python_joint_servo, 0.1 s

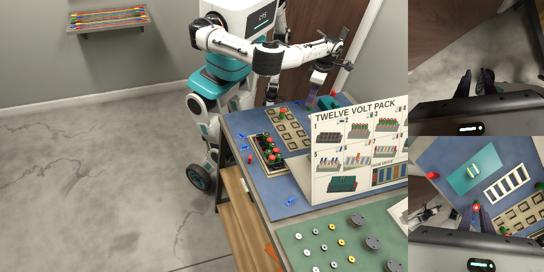R joints 99 12 -101 92 99 -80 66, 435 0 913, 0 1 -100, 21 -98 -1, 21. L joints -1 37 -75 57 -159 23 -87, 110 331 369, 0 0 -100, 57 -82 0, 30. Torso joints 347. Base. Camera 689 -947 1672, -45 50 -74, 74 67 0
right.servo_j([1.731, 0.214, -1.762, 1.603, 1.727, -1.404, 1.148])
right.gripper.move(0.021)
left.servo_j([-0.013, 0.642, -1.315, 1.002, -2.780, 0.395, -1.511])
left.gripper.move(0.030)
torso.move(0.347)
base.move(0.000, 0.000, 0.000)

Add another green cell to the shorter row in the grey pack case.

right.servo_j([1.757, 0.220, -1.737, 1.603, 1.752, -1.436, 1.142])
right.gripper.move(0.000)
left.servo_j([-0.014, 0.642, -1.314, 1.002, -2.781, 0.395, -1.510])
